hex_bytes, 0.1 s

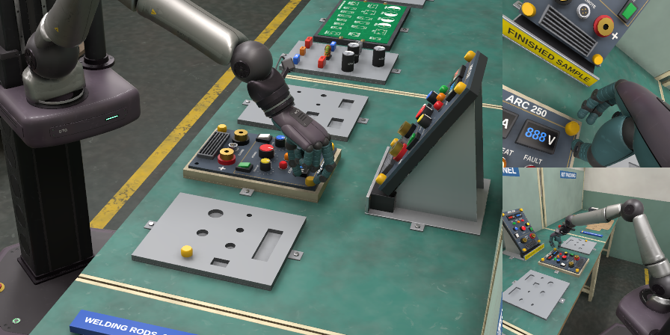R 111 814 1350, 0 100 -2, 89 -1 -45, 28, tips 15 25 124, 24 69 126, 6 68 126, -10 41 65, -22 39 59. Base. Camera 870, 0 51 86, 100 0 0

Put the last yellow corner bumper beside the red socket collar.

6F47A88058057FF833B1C800800800800800800800800800800800800800800800800800800
